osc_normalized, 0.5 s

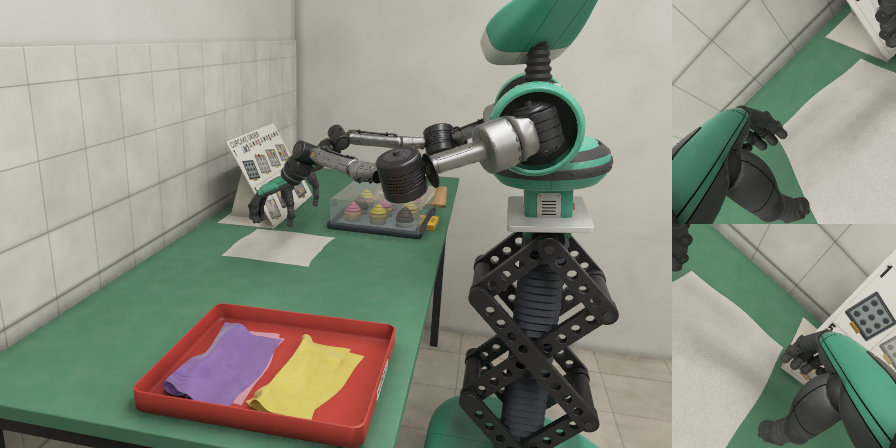R 662 -98 107, 2 2 -100, 99 10 2, 72, tips 15 3 124, 21 91 125, 4 90 125, -12 91 122, -28 93 108. L 665 103 107, 2 -2 -100, -99 14 -2, 73, tips 14 -2 124, 21 -91 125, 4 -91 125, -13 -91 122, -28 -93 108. Base. Camera 98 1537 585, 25 -92 -30, -96 -27 2

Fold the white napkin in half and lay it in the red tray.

[0.035, 0.024, -0.181, 0.000, 0.000, 0.000, -0.51, 0.000, 0.000, 0.000, 0.000, 0.000, 0.000, 0.000, 0.000, 0.000, 0.000, 0.000, 0.000, 0.000, 0.000, 0.000, 0.039, 0.018, -0.180, 0.000, 0.000, 0.000, -0.53, 0.000, 0.000, 0.000, 0.000, 0.000, 0.000, 0.000, 0.000, 0.000, 0.000, 0.000, 0.000, 0.000, 0.000, 0.000, 0.000, 0.000, 0.000]
